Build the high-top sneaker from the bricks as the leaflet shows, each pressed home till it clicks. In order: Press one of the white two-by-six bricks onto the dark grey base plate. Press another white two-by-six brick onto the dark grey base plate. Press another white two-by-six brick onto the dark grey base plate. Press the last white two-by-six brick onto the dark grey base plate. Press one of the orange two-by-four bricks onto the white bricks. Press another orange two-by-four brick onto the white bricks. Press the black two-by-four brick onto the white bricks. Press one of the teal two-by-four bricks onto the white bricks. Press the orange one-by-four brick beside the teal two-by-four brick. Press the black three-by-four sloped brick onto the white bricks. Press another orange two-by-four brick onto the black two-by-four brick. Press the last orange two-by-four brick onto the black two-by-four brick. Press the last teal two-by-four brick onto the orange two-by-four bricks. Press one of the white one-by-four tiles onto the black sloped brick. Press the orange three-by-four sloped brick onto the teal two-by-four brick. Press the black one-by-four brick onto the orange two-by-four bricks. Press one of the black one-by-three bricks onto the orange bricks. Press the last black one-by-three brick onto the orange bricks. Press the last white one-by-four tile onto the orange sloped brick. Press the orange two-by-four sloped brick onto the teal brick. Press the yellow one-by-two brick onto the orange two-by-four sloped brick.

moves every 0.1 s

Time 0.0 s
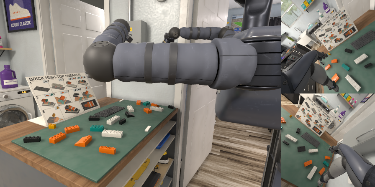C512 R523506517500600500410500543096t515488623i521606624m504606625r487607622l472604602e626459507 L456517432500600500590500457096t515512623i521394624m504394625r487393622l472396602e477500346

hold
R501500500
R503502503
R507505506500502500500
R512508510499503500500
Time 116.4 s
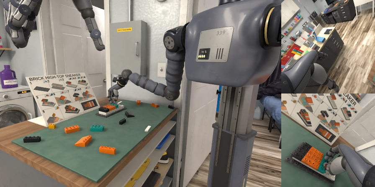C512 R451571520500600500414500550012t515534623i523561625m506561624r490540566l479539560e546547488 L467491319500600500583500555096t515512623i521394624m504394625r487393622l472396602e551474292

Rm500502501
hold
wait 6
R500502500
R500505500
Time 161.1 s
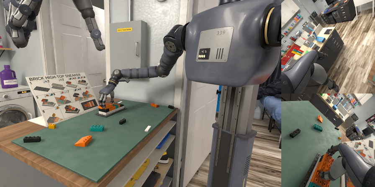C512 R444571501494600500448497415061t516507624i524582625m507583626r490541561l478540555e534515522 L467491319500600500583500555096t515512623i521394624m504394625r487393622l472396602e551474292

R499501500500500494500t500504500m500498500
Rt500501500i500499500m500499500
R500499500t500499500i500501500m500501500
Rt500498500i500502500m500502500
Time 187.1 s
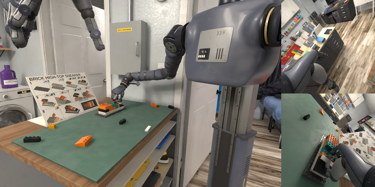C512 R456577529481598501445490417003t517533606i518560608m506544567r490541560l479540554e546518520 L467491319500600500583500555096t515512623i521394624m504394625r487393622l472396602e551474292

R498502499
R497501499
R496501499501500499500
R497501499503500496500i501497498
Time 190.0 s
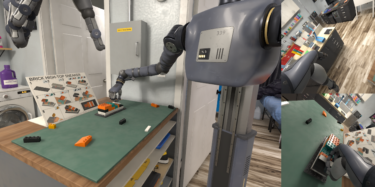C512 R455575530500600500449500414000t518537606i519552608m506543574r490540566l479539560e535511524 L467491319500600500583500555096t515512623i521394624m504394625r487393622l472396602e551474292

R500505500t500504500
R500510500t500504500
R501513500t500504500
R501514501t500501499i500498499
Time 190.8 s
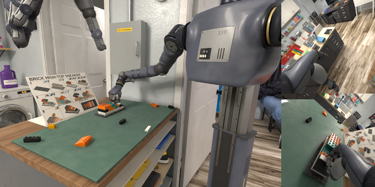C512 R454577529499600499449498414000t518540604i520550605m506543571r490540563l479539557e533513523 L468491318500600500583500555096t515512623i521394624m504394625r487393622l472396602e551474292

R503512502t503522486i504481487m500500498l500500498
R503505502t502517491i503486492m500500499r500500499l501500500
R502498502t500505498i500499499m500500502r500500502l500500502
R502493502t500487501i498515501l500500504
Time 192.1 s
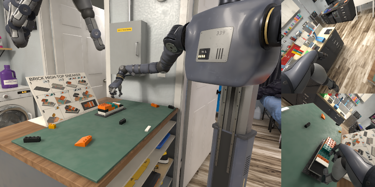C512 R455566530500600500449500414032t516514609i515580610m507543574r490540566l479539559e536509525 L467491319500600500583500555096t515512623i521394624m504394625r487393622l472396602e551474292

hold
Rt500498504i500503505m499500505
Rt501491511i502511512m499505523
Rt501483514i504520514m498528544
Rt499478510i506520509m499552544
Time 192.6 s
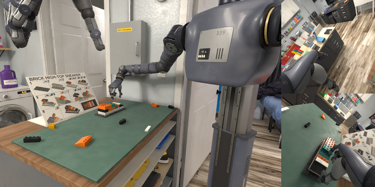C512 R455566530500600500449500414049t517506619i517592622m505548598r490540566l479539559e536509525 L467491319500600500583500555096t515512623i521394624m504394625r487393622l472396602e551474292

Rt499483504i506513503m500552528
Rt500491501i505505500m503536508
Rt500496499m502519500
hold
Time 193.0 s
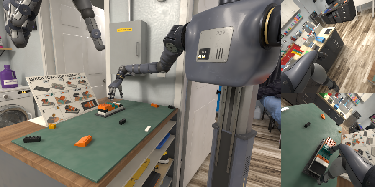C512 R455566530500600500449500414096t516488623i523605625m506602625r490540566l479539559e536509525 L467491319500600500583500555096t515512623i521394624m504394625r487393622l472396602e551474292

R500499498t499506501i500497501m500495500
R499497491t499515502i500488501m500488500
R498495481500498500500t500515502i500486501m500488500
R496496465500496500500i500489500m500495500
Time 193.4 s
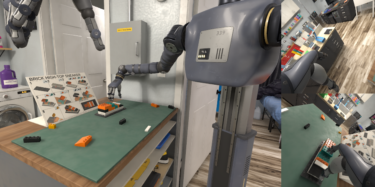C512 R454565526500600500450500413081t515499624i523594626m506594625r490540566l479539559e537509525 L467491319500600500583500555096t515512623i521394624m504394625r487393622l472396602e551474292

R494497452500496500500i500498499m500496500
R493499444500496500500t500514499i500483500m500485501
R493501440500495500500t500507498i500491500m500489500
R492503438499494500500t500497499i500502500m500501500
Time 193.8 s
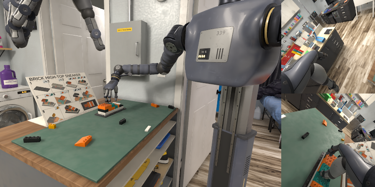C512 R451565503501600500456501410054t515512625i524580626m506583626r490540566l479539559e536511524 L467491319500600500583500555096t515512623i521394624m504394625r487393622l472396602e551474292

R492504439499494500500e485501498
R492505439500495500500
R493505439500495500500
R493505439499495501500
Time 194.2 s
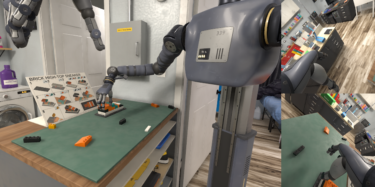C512 R447567476501600500464501407071t515504625i524590626m506590626r490540566l479539559e527512523 L467491319500600500583500555096t515512623i521394624m504394625r487393622l472396602e551474292

R492506439499495501500
R492506439499494500500
R492506439499494500500
R491507439499495501500
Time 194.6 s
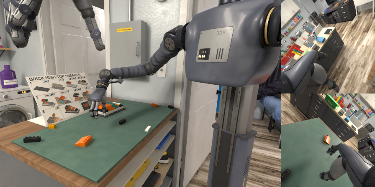C512 R444570449501600500472500404071t515504625i524590626m506590626r490540566l479539559e511512517 L467491319500600500583500555096t515512623i521394624m504394625r487393622l472396602e551474292

R491508440500495501500
R492508441500495500500
R493507444499495500500
R493506451499496501500
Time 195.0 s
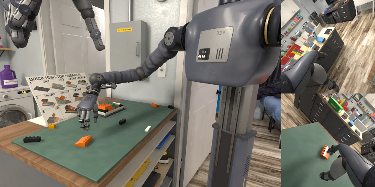C512 R440573424501600500480500402071t515504625i524590626m506590626r490540566l479539559e498521503 L467491319500600500583500555096t515512623i521394624m504394625r487393622l472396602e551474292

R495505460499497501500
R497504472
R498503482500498500500
R499504491
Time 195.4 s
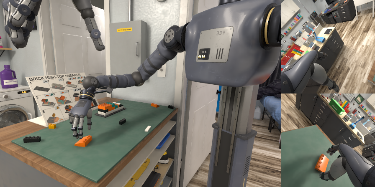C512 R438575410500600500484500401071t515504625i524590626m506590626r490540566l479539559e493527492 L467491318500600500583500555096t515512623i521394624m504394625r487393622l472396602e551474292

R499505498
hold
hold
hold
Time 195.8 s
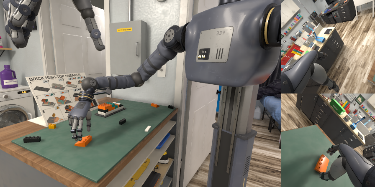C512 R438577410500600500484500401071t515504625i524590626m506590626r490540566l479539559e493527491 L467491319500600500583500555096t515512623i521394624m504394625r487393622l472396602e551474292

R501510500
R502519500499501501500
R501519501
R500513501t500503500i500497500m500496500
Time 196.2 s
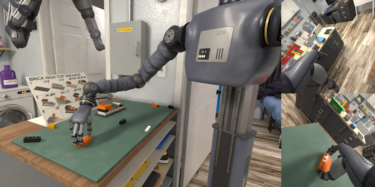C512 R438582410500600499483499401071t515504625i524590626m506590626r490540566l479539559e495529491 L467491319500600500583500555096t515512623i521394624m504394625r487393622l472396602e551474292

R500507500t500504500i500496500m500495500
Ri500496500m500495500
R500500500t500504500i500496500m500496500
Rt500504500i500498500
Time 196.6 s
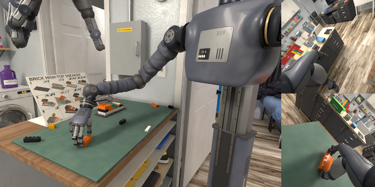C512 R438584410500600499483499401062t515508625i524585626m506585626r490540566l479539559e495530490 L467491318500600500583500555096t515512623i521394624m504394625r487393622l472396602e551474292

Rt500517499i500492500m500492499r500500498l500500498
Rt501529496i499487499m500486497r500500497
Ri499486499m500486497l501500497
R501499500t502524496r500500497
R501493504500502500500t501517498i499491499m500489498r500500497l501501498
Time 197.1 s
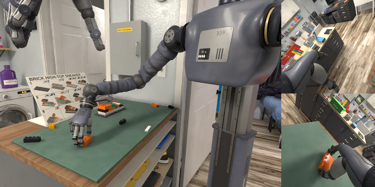C512 R438584410500600499483499401058t515511625i524584626m506584625r490540563l479539557e495530490 L467491319500600500583500555096t515512623i521394624m504394625r487393622l472396602e551474292

R501485511500505500500t501512499i500493500m500492499l500500498
R503478524500512499500t501509499i500495499m500494499r500500497l500500498
R504475537500519499500t501507500i500497500m500495500l500500498e518482537
R506480549499524500500t500506500i500498500m500496500r500501498l500501498e528479543
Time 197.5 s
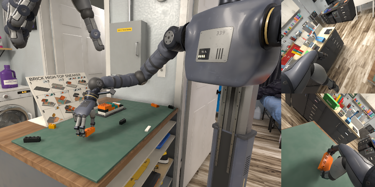C512 R439576420500600499466499406059t516509624i524584625m507583625r490540559l479540554e500524501 L467491318500600500583500555096t515512623i521394624m504394625r487393622l472396602e551474292

R507487556499527500500t500505500m500497500e536478543
R507490558499529499500t500504500i500499500r499502501l500500501e541482537
R507491558499530499500t500506500i499498500e547492527
R507492559500530500500t500507500i499497500m499496499e551500518
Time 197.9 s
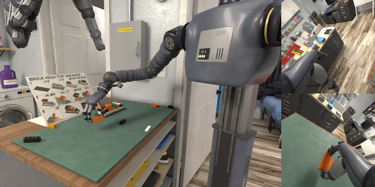C512 R442570444499600497430497428060t516508624i524584625m507584626r490541559l478540554e518517517 L467491319500600500583500555096t515512623i521394624m504394625r487393622l472396602e551474292

R507492560500530500500t500508500r500500499l500500499e552506509
R507491560500530499500t500509500i500496500m500495499r500500498l500501499
R507492560500530499500r500501498l500501498
R507493560500530500500
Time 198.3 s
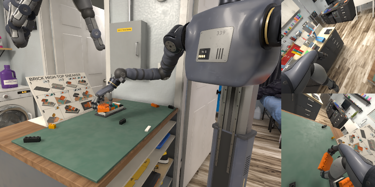C512 R446566470498600496406497466060t516509625i524584625m506583625r490542558l478541553e539520519 L467491319500600500583500555096t515512623i521394624m504394625r487393622l472396602e551474292

R507494560500530500500r500501499
R507496560500530500500
R507499560500530500500r500500499l501500499
R507502558500529500500
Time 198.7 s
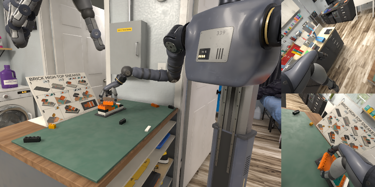C512 R449564496495600497401496510060t516509625i524584625m506583625r490543557l478541552e553524515 L467491319500600500583500555096t515512623i521394624m504394625r487393622l472396602e551474292

R507503555500528500500
R506504547500524499500
R505504537500519499500
R504505527500514500500
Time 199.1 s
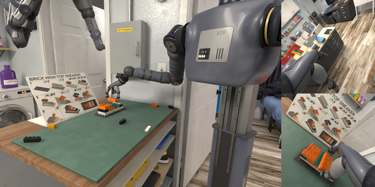C512 R451564516494600498410496544060t516509625i524584625m506583625r490542557l479541551e556528511 L467491319500600500583500555096t515512623i521394624m504394625r487393622l472396602e551474292

R502506517500509500500
R501506508501505500500
R501506502
hold
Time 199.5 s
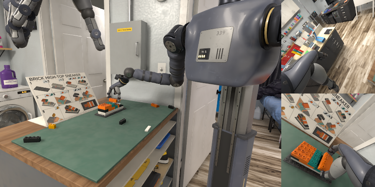C512 R452567521494600499415496552060t516509625i524584625m506583625r490542557l479541551e556530509 L467491319500600500583500555096t515512623i521394624m504394625r487393622l472396602e551474292

hold
hold
R498503500500499500500
R497506499500498500500
